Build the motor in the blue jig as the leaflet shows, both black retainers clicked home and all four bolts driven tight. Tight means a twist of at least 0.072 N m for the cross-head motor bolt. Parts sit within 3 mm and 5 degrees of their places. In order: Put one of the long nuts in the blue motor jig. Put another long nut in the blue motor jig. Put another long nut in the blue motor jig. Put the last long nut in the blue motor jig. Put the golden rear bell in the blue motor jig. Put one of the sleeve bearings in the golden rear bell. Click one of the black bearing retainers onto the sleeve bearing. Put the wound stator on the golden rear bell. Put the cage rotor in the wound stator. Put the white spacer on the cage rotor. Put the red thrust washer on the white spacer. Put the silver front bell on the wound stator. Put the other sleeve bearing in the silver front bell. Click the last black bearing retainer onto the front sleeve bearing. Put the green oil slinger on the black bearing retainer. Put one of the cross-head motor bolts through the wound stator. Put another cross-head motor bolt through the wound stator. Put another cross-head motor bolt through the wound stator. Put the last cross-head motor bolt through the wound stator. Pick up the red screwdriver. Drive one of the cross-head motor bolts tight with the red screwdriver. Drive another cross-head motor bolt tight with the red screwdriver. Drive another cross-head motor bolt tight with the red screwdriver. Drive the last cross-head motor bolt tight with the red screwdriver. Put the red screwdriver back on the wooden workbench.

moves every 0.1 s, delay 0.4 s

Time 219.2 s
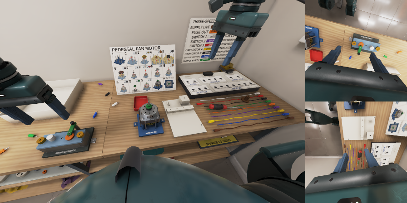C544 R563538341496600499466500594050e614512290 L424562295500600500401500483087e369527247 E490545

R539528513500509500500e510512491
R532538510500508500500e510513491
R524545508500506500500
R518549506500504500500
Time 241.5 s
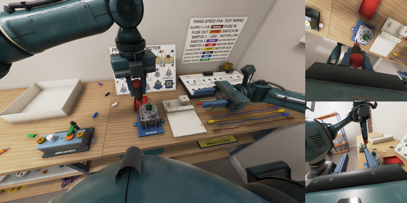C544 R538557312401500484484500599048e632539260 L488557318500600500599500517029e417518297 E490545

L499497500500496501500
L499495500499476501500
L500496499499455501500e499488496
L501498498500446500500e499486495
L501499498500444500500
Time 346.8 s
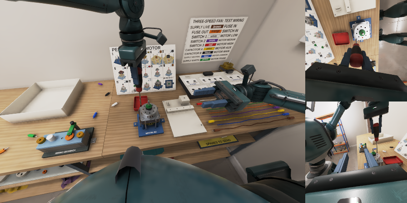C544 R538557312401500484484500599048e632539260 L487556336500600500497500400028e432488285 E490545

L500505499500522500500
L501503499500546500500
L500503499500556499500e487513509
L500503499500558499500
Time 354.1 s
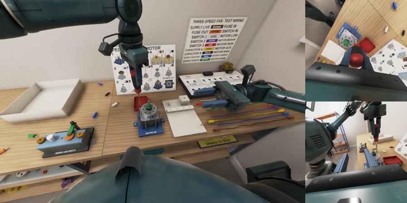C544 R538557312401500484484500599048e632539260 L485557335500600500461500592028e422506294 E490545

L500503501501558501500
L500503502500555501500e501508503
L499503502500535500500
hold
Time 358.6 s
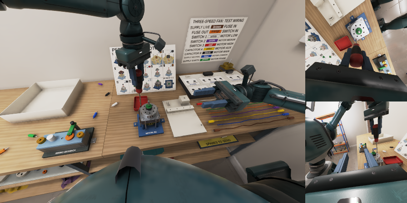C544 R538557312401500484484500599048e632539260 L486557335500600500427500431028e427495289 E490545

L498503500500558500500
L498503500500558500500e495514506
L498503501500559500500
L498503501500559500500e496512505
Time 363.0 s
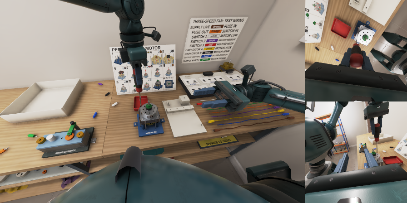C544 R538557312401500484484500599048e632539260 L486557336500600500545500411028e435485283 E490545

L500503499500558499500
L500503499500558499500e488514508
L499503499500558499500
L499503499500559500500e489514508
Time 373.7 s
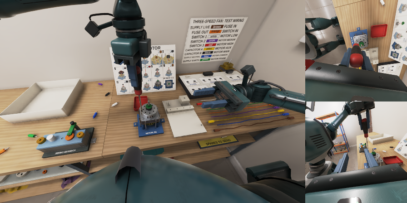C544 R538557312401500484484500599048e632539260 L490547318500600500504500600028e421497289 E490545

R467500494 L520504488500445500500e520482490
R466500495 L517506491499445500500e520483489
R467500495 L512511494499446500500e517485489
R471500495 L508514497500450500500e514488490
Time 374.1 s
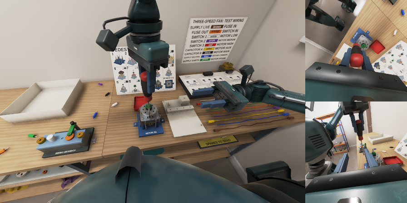C544 R534557311401500484484500599048e632539263 L499547311500600500430500572028e430489285 E490545

R482500497 L503513499500469500500e508494494
L501509500500489499500
L500504500
L500501500500500500500
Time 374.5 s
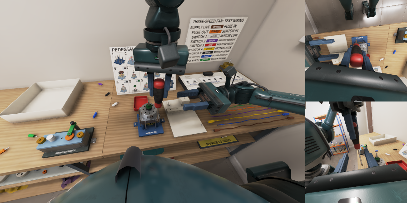C544 R519557309401500484484500599048e629539272 L506552308500600499400500499028e438483281 E490545

hold
hold
R490499499
R481499497
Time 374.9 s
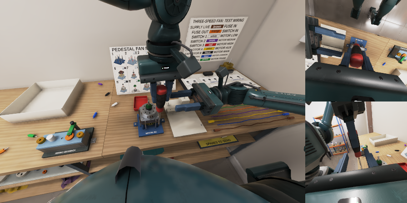C544 R516557308401500484484500599048e629539273 L507555308500600500402500480028e438482280 E490545

R477499497
R479499497
R484499498
R490500499
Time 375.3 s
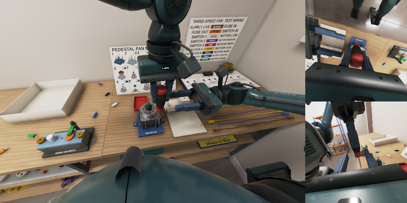C544 R514557308401500484484500599048e627539276 L507555308500600500402500480028e438482280 E490545

R495500499
hold
hold
R501500500500500500460
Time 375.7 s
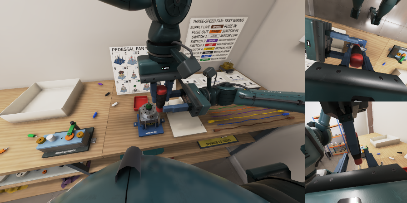C544 R506557307401500484484500599048e625540282 L507555308500600500402500480028e438482280 E490545

R501500500500500500460
R500500500500500500460
R500500500500500500460
hold
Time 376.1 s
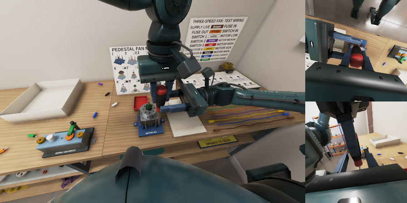C544 R505557306401500484484500599048e625540282 L507555308500600500402500480028e438482280 E490545

hold
hold
hold
L500500500500500500517
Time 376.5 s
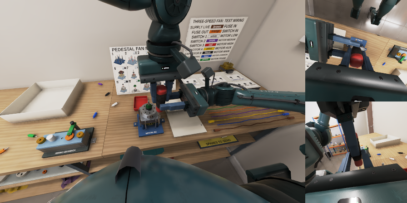C544 R505557306401500484484500599031e625540282 L507555308500600500402500480028e438482280 E490545

hold
hold
hold
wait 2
L500492500
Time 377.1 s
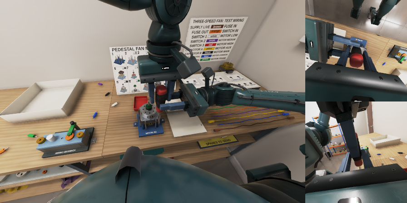C544 R505557306401500484484500599031e625540282 L507555308500600500402500480045e438482280 E490545

L500478500
L500467500
L500463499
R508501504501501497500 L493466498e494490489
R522504512502502490500 L480473497e484491487
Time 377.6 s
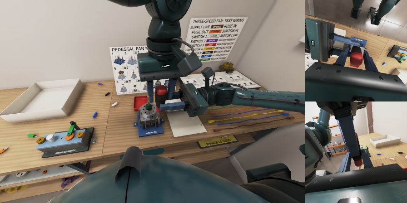C544 R505557306401500484484500599031e625540282 L507550308500600500402500480045e438481279 E490545

R534509518503502484500 L467485495e471495487
R541515521503502480500 L456500493e460500488
R544518523503503479500 L451510493500501500500e455504487
R545520523503503478500 L450514493e454507486
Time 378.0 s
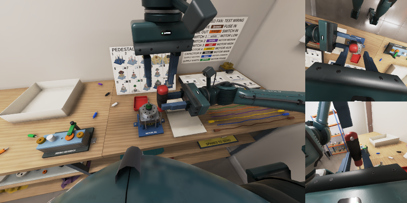C544 R509558309401507485485500599031e626539278 L503536307500600500402500480045e434478275 E490545

R546521523502503478500 L450514492e456510484
R546521523502503479500 L450515492e457513482
R547521523503503479500 L450515492500501501500e458516480
R547521523502503478500 L450514492e459518479
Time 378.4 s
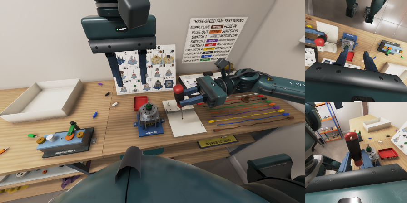C544 R528565318408537490489499599031e630537269 L482539304501600500402501481045e415479269 E490545

R547521523502503478500 L450514492e461521477
R546521523502502479500 L450514493e463523474
R547521523502502479500 L450514493e465525472
R547522522501503479500 L450514492500501501500
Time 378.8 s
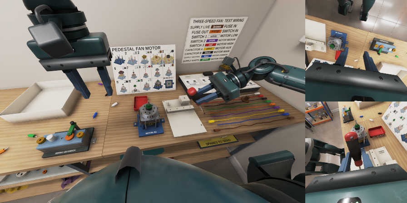C544 R549574328423564496493499600031e631537267 L460545301500600500402500482045e396486260 E490545

R546523522501503479500 L451514492
R546524521501502479500 L454513493
R545526521501502479500 L466509495
R544528520501502480500 L484504498
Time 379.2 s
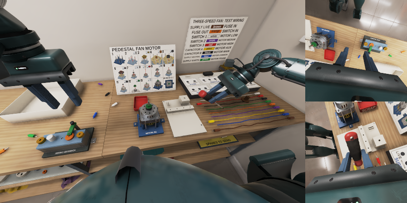C544 R569583338447585500497498600031e630535270 L438551297500600500402500483045e380498248 E490545

R542531519501502481500e493497515
R538535518500502483500e492497517
R528536514500501487500e492500517
R515536508501500492500
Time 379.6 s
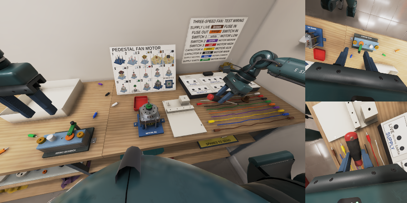C544 R589594347475597503500497600031e628535275 L424555295500600500401500483045e373508240 E490545

R506528503
R501514500
hold
hold
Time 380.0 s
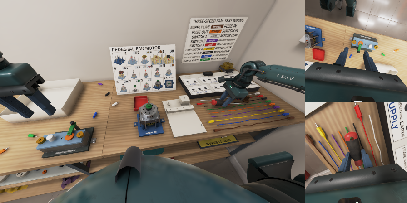C544 R602609353494600504502496600031e625535281 L424555295500600500401500483045e373508240 E490545

R500499500
hold
hold
R500499501
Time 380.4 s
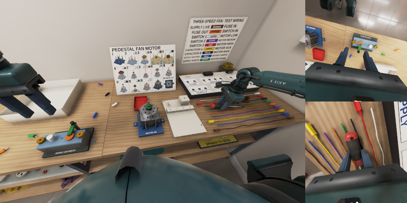C544 R602613353494600504501496600031e625536282 L424555295500600500401500483045e373508240 E490545

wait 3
R500501500
R499503500
R499505499
R499505499
R500505500
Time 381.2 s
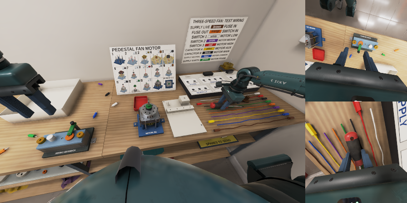C544 R602613353494600504501496600031e624536282 L424555295500600500401500483045e373508240 E490545

R500505500
R499505500
R500500500
hold
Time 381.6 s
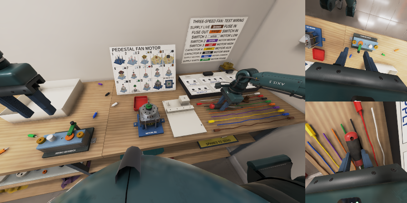C544 R602615353494600504501496600031e624536282 L424555295500600500401500483045e373508240 E490545

hold
hold
hold
hold
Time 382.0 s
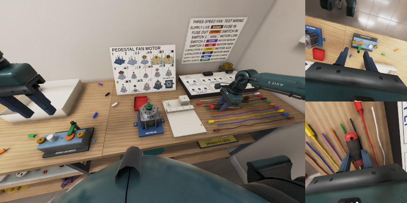C544 R602615353494600504501496600031e624536282 L424555295500600500401500483045e373508240 E490545

R500500500500500500518
hold
hold
hold
R500496500
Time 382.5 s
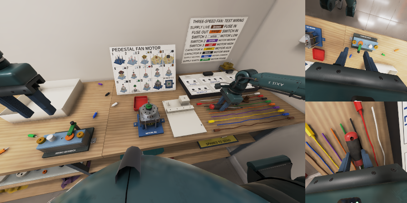C544 R602615353494600504501496600036e624536282 L424555295500600500401500483045e373508240 E490545

R500481500
R498466498499497500500
R492457491499487499500
R485455483499476499500
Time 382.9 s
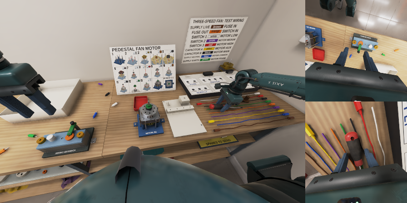C544 R602615353494600504501496600049e624536282 L424555295500600500401500483045e373508240 E490545

R481457477499466499500
R478460474499460499500
R476462472499456498500
R474463471500455498500
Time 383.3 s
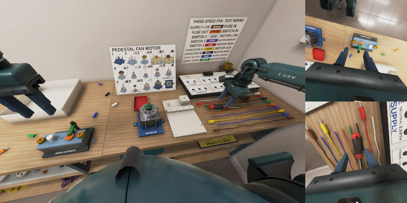C544 R598598350494600502482497598049e626534278 L424555295500600500401500483045e373508240 E490545

R474463470500454499500
R474464470500454499500e500492497
R474465471500455498500
R476469473500457498500
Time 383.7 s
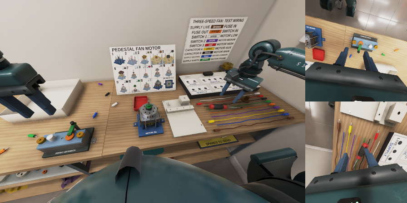C544 R588581338497600500427498569049e628533274 L424555295500600500401500483045e373508240 E490545

R480480477500464499500
R485490483500473500500
R492496491499486500500
R497499498499496500500
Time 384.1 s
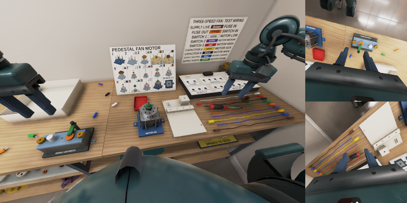C544 R578566325500600500400500509049e628529273 L424555295500600500401500483045e373508240 E490545

hold
hold
hold
hold
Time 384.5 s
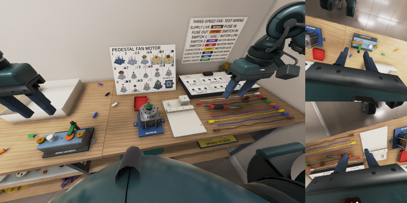C544 R574563321501600500401501484049e628529274 L424555295500600500401500483045e373508240 E490545

R500501500
hold
hold
hold
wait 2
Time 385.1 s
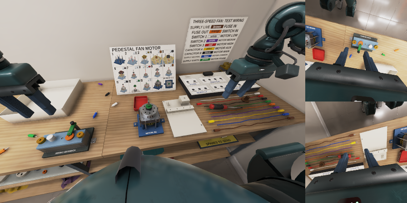C544 R574563321501600499401500484049e628529274 L424555295500600500401500483045e373508240 E490545

hold
hold
hold
hold
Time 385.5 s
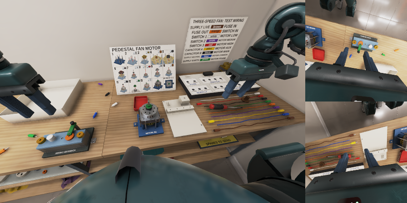C544 R574563321501600499401500484049e628529274 L424555295500600500401500483045e373508240 E490545

hold
hold
hold
hold
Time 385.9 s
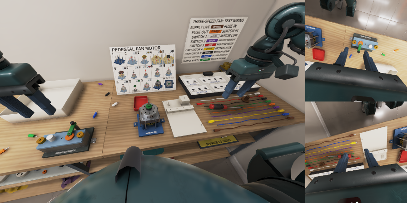C544 R574563321501600499401500484049e628529274 L424555295500600500401500483045e373508240 E490545

done
